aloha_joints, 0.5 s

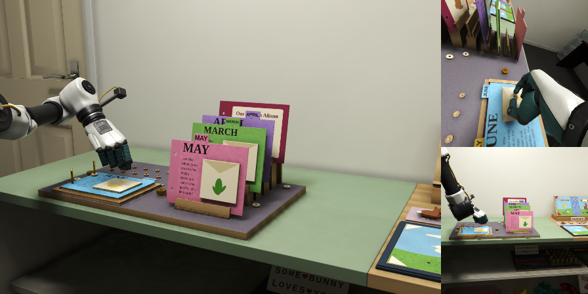R joints -2 23 92 -13 -105 133, 309 -492 69, 18 -16 -97, -67 -74 0, 4, tips 18 32 107, 18 59 109, 7 43 69, -10 41 61, -22 40 55. Torso joints 432. Base. Camera -801 -975 400, 95 20 -23, 20 -98 -1
[-0.032, 0.405, 1.597, -0.232, -1.833, 2.319, 0.04, 0.018, 0.032, 0.107, 0.018, 0.059, 0.109, 0.007, 0.043, 0.069, -0.010, 0.041, 0.061, -0.022, 0.040, 0.055, 0.432, 0.000, 0.000, 0.000]

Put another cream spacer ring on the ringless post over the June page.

[-0.343, 0.314, 1.941, -0.387, -1.497, 1.863, 0.02, 0.017, 0.033, 0.105, 0.018, 0.056, 0.107, 0.007, 0.043, 0.069, -0.011, 0.041, 0.060, -0.021, 0.040, 0.055, 0.432, 0.000, 0.000, 0.000]
